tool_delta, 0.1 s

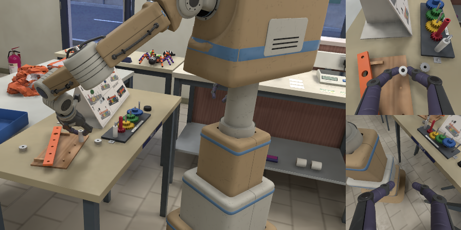R 230 463 1311, -47 77 -43, -67 1 74, 38, tips 0 -27 146, 0 27 146. L -298 550 1077, 9 77 63, 99 0 -15, 11, tips 0 14 145, 0 -14 146. Base. Camera 594, 3 39 92, 100 -7 0

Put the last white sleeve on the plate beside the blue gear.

R500500500500500500501t500500500i500500500 L500500500500500500489t500480491i500529484 B500500500
